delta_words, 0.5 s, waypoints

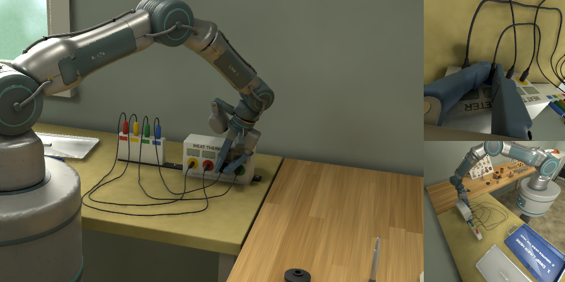R 57 727 1734, -34 93 10, -90 -36 24, 9. Base. Camera 1636, 2 35 94, 100 -4 0

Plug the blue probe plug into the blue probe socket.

R up 1 near 1 tipaway 0 open 12 B500500500
